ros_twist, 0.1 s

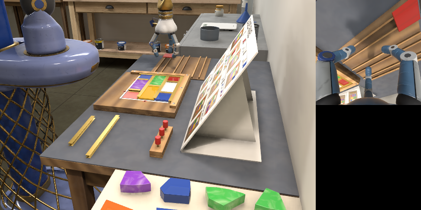R 445 284 61, 2 1 -100, 91 42 2, 70, tips 0 -43 145, 37 22 145, -37 22 145. Base. Camera 739 -929 435, -24 86 -45, 97 26 -2

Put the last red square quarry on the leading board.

twist: {linear: {x: 0.036, y: 0.252, z: 0.000}, angular: {x: -0.02, y: 0.08, z: -0.86}}
gripper: {position: 0.070}
thumb: {thumb_x: 0.000, thumb_y: 0.000, thumb_z: 0.000}
index: {index_x: 0.000, index_y: 0.000, index_z: 0.000}
middle: {middle_x: 0.000, middle_y: 0.000, middle_z: 0.000}
cmd_vel: {linear: {x: 0.000, y: 0.000}, angular: {z: 0.00}}
